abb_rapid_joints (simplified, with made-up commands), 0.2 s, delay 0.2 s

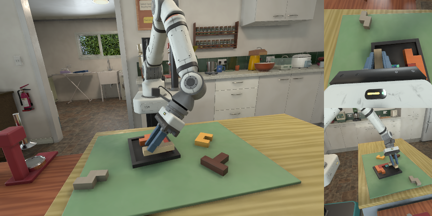R joints -15 45 100 124 -52 133, 633 1 60, 16 -63 -76, -97 -25 0, 23. Torso joints 485. Camera 1074 40 312, -96 1 -29, 2 100 -5
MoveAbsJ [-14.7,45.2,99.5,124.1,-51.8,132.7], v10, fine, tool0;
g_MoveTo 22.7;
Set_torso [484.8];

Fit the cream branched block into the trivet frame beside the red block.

MoveAbsJ [-14.8,46.3,99.5,123.5,-51.2,133.9], v30, fine, tool0;
g_MoveTo 12.8;
